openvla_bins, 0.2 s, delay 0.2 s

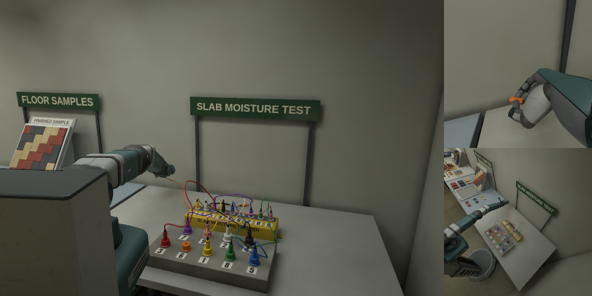R -309 141 1463, -55 45 71, 72 -18 67, 3, tips 18 33 107, 18 56 110, 6 46 62. Base. Camera 597, 0 -97 -25

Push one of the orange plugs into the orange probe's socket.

128 118 125 128 128 128 0 128 128 128 128 128 128 128 128 128 128 128 128
